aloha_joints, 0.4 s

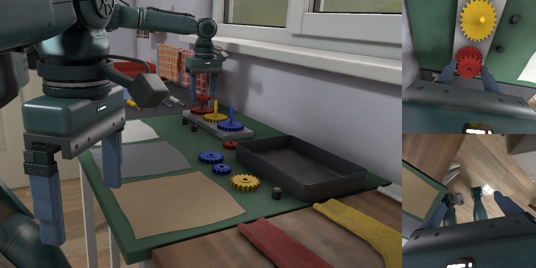R joints 89 39 -81 127 -86 97 -92, 334 -113 130, 0 0 -100, 0 -100 0, 110. L joints 69 100 -77 73 96 -84 -77, 277 688 77, 0 -1 -100, -77 -64 1, 57. Torso joints 266. Base. Camera 530 -422 327, -21 92 -32, 97 23 3
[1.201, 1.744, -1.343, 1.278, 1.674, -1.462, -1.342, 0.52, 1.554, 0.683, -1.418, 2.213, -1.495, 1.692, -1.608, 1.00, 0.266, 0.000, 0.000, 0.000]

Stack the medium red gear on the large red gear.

[1.187, 1.740, -1.368, 1.276, 1.687, -1.426, -1.344, 0.41, 1.554, 0.684, -1.418, 2.213, -1.495, 1.692, -1.608, 1.00, 0.266, 0.000, 0.000, 0.000]
